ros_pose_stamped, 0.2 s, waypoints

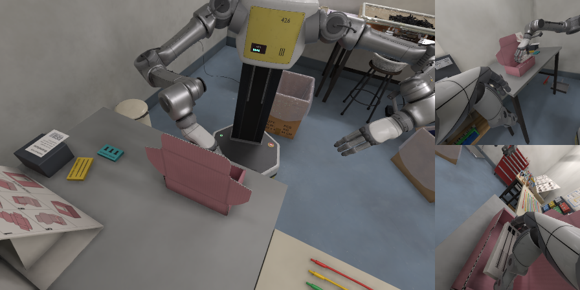R 686 -155 887, 15 -2 -99, 30 95 2, 104, tips 8 -20 128, 25 121 130, 7 121 130, -11 121 127. L 550 303 961, -13 -40 -91, -69 69 -21, 54, tips 13 -16 134, 25 -86 136, 6 -86 135, -11 -86 131. Base. Camera 1141 -51 1484, -67 -9 -74, -20 98 6
right_pose: {position: {x: 0.6861, y: -0.1555, z: 0.8870}, orientation: {x: 0.152, y: 0.985, z: 0.000, w: 0.078}}
right_gripper: {position: 0.1037}
right_thumb: {thumb_x: 0.0077, thumb_y: -0.0195, thumb_z: 0.1277}
right_index: {index_x: 0.0251, index_y: 0.1213, index_z: 0.1298}
right_middle: {middle_x: 0.0067, middle_y: 0.1205, middle_z: 0.1302}
right_ring: {ring_x: -0.0115, ring_y: 0.1210, ring_z: 0.1269}
left_pose: {position: {x: 0.5496, y: 0.3029, z: 0.9610}, orientation: {x: 0.357, y: -0.909, z: 0.168, w: 0.135}}
left_gripper: {position: 0.0537}
left_thumb: {thumb_x: 0.0129, thumb_y: -0.0158, thumb_z: 0.1340}
left_index: {index_x: 0.0246, index_y: -0.0858, index_z: 0.1356}
left_middle: {middle_x: 0.0064, middle_y: -0.0856, middle_z: 0.1352}
left_ring: {ring_x: -0.0114, ring_y: -0.0860, ring_z: 0.1315}
base: {forward: 0.0000, left: 0.0000, turn_left: 0.000}

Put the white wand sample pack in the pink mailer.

right_pose: {position: {x: 0.6953, y: -0.1337, z: 0.8392}, orientation: {x: 0.148, y: 0.986, z: 0.003, w: 0.080}}
right_thumb: {thumb_x: 0.0064, thumb_y: 0.0003, thumb_z: 0.1331}
right_index: {index_x: 0.0242, index_y: 0.1092, index_z: 0.1338}
right_middle: {middle_x: 0.0064, middle_y: 0.1164, middle_z: 0.1314}
right_ring: {ring_x: -0.0105, ring_y: 0.1190, ring_z: 0.1279}
left_pose: {position: {x: 0.5492, y: 0.3021, z: 0.9615}, orientation: {x: 0.357, y: -0.909, z: 0.168, w: 0.135}}
left_gripper: {position: 0.0542}
left_thumb: {thumb_x: 0.0133, thumb_y: -0.0157, thumb_z: 0.1341}
left_index: {index_x: 0.0246, index_y: -0.0856, index_z: 0.1356}
left_ring: {ring_x: -0.0114, ring_y: -0.0867, ring_z: 0.1314}
base: {forward: 0.0008, left: -0.0005, turn_left: 0.001}
